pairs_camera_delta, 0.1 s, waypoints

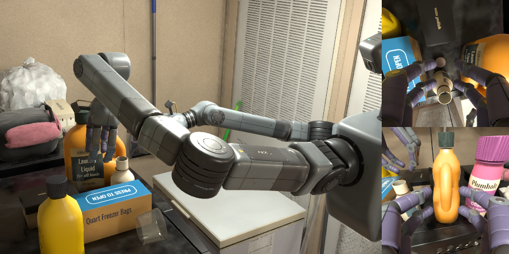R -182 42 1403, -90 35 -26, -38 -35 86, 52, tips 22 -35 176, 22 36 176, -22 36 176, -22 -35 176. L -272 74 1218, -24 88 41, -32 -47 82, 35, tips 22 27 176, 22 -27 176, -22 -27 176, -22 27 176. Camera 2014, 3 -93 -37

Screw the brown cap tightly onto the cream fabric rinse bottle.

R: position x=+17 y=-7 z=+2 rotation rx=-0.1 ry=-0.3 rz=-0.1 grip=+1 thumb thumb_x=+0 thumb_y=+0 thumb_z=+0 index index_x=+0 index_y=+0 index_z=+0 middle middle_x=+0 middle_y=+0 middle_z=+0 ring ring_x=+0 ring_y=+0 ring_z=+0 | L: position x=-3 y=+21 z=+9 rotation rx=-0.7 ry=-3.0 rz=-7.6 grip=+1 thumb thumb_x=+0 thumb_y=+0 thumb_z=+0 index index_x=+0 index_y=+0 index_z=+0 middle middle_x=+0 middle_y=+0 middle_z=+0 ring ring_x=+0 ring_y=+0 ring_z=+0
